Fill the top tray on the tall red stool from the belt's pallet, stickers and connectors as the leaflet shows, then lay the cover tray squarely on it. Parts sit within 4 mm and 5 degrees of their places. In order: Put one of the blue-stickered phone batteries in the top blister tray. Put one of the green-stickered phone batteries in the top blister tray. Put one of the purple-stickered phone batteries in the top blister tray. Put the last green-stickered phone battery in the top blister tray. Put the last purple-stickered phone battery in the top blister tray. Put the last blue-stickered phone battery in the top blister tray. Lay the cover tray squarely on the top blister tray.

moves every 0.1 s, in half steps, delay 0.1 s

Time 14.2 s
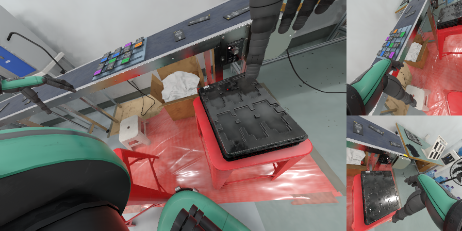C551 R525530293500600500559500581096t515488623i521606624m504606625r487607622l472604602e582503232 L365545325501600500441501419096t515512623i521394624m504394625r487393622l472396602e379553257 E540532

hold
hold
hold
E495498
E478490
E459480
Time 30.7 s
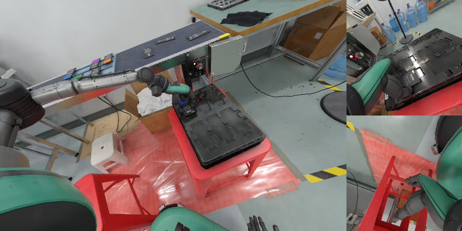C551 R547662230505490599489599511096t515488623i521606624m504606625r487607622l472604602e537574131 L491596331509598481405502468026t516481624i515426625m506455563r490457556l478458551e397524291 E528526

L500502502t500501500i501500500m500500501
Li500499500
Lt500502500i500499500
L500498502t500502500i500498500
L500496502t500503500i500498500
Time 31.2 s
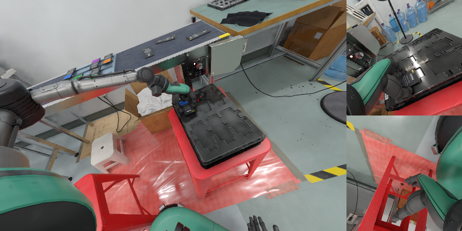C551 R547662230505490599489599511096t515488623i521606624m504606625r487607622l472604602e537574131 L491596331509598481405502468029t516483624i515423625m506455564r490457556l478458551e397524291 E528526

L500488502t500504500i500497500m500500501r500500501l500500501
L498480502m500501505r500501502l501502503
L500468504t499502500m500501507r500502506l501503504
L500458506i500499500m500501507r500501504l500501504
L497440510500500500500t499500500m500500505l500500503
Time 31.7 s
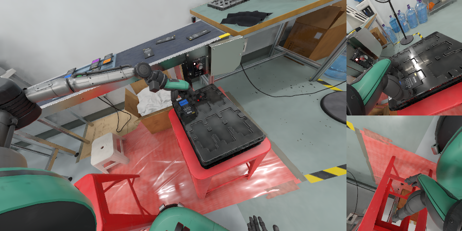C551 R547662230505490599489599511096t515488623i521606624m504606625r487607622l472604602e537574131 L491590331509598481405503468034t516487624i515420625m506457570r490459560l479461555e396523290 E528526

L489424513502500500500m500500503r500500502l500500503
L475408515504500502500
L457398514504500502500m500500501r500500502
L443392511506502502500r500500502l501500501
L438392506506502504500r500500502l501500501
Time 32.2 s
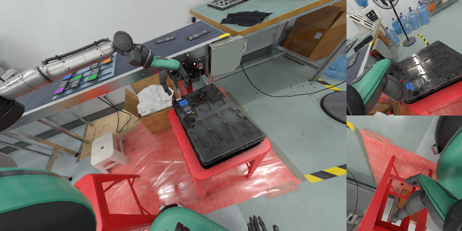C551 R547662230505490599489599511096t515488623i521606624m504606625r487607622l472604602e537574131 L484567334508598485405503468034t515487624i515420625m506457574r490459564l478461558e392519286 E528526

L430396502506502506500r500500502
L420402501508502504500
L406418503508504504500
L390440502508504506500
L380464501508502506500
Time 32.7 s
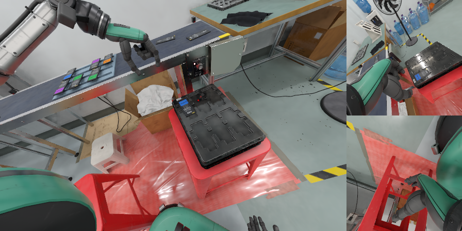C551 R547662230505490599489599511096t515488623i521606624m504606625r487607622l472604602e537574131 L463543336505600493405503470034t515487624i515420625m506457574r490459566l479461559e384519277 E528526

L374484503510502507500
L370498502510504507500
L368502502510504507500
L368504502510502507500e484522467
L370504502510502507500
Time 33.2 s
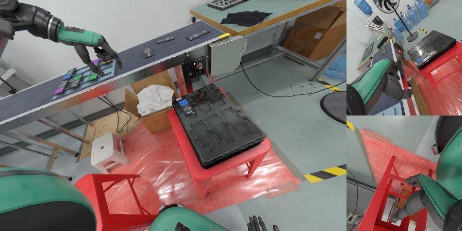C551 R547662230505490599489599511096t515488623i521606624m504606625r487607622l472604602e537574131 L430539338501600503404502472034t515487624i515420625m506457574r490459566l479461559e377528266 E528526

L370504502508502506500
L370504504508502506500
L367504506508502506500
L368504504508502506500
L375506511506502506500
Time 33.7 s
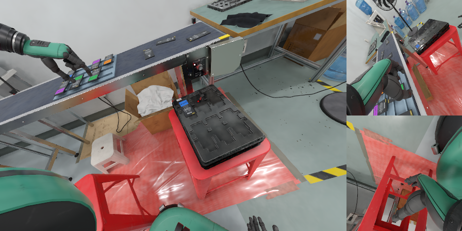C551 R548663230505490599489599511096t515488623i521606624m504606625r487607622l472604602e537574131 L397540341498599511403501474034t515487624i515420625m506457574r490459566l479461559e375532261 E528526

L389512520504502506500
L414518533504502504500
L441522545
L467520544502500504500
L482516535
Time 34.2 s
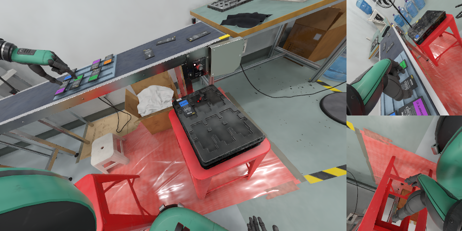C551 R548663230505490599489599511096t515488623i521606624m504606625r487607622l472604602e537574131 L375543349498599515403502476034t515487624i515420625m506457574r490459566l479461559e378526268 E528526

L491512523
L495508514
L498504508
hold
hold
hold
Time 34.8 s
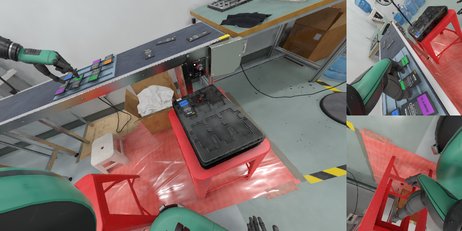C551 R548663230505490599489599511096t515488623i521606624m504606625r487607622l472604602e537574131 L374544353496599515403500476034t515487624i515420625m506457574r490459566l479461559e380522272 E528526

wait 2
L500518504
L502532506500498498500
L502536506
L500528504
hold
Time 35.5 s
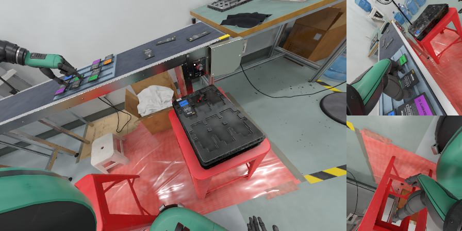C551 R548663230505490599489599511096t515488623i521606624m504606625r487607622l472604602e537574131 L374549353497599515403501475034t515487624i515420625m506457574r490459566l479461559e379524270 E528526

hold
L500504504
hold
hold
L498502502
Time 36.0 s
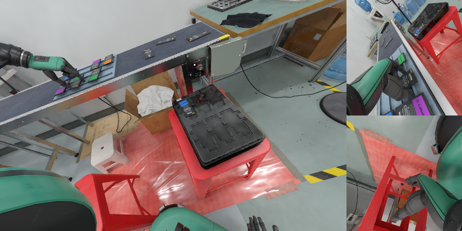C551 R548663230505490599489599511096t515488623i521606624m504606625r487607622l472604602e537574131 L374551354497599515403501475034t515487624i515420625m506457574r490459566l479461559e379524270 E528526

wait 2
Lt500497500i500503500
Lt500491500i500508500
L500500504t500498500i500502500
Lt501493499i501507499m500500499r500500499l500500499
Lt501487498i502513498m500500497r500500497l500500497
Lt501483497i502517497
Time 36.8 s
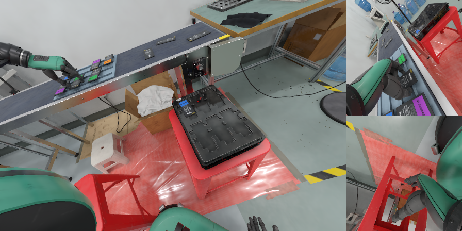C551 R548663230505490599489599511096t515488623i521606624m504606625r487607622l472604602e537574131 L375551354497599515403501475026t515482624i515425625m506457573r490459565l479461559e379524270 E528526

Lm500500497r500500497l501499497
Lt501482497i501517497m500500497r500500497
Lm500500497l501499498
Lm500500497r500500497l500500498
L498502502m500500497l500500498
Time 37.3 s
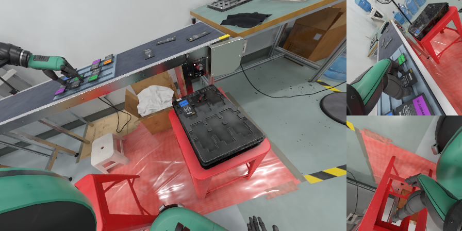C551 R548663230505490599489599511096t515488623i521606624m504606625r487607622l472604602e537574131 L375551354497599515403501475025t515481624i515426625m506457568r490459560l479459555e379524270 E528526

L498500502
L498494502m500500497r500499498l500499498
L500480498
L506466494
L529458492m500499499r500499499l500499499
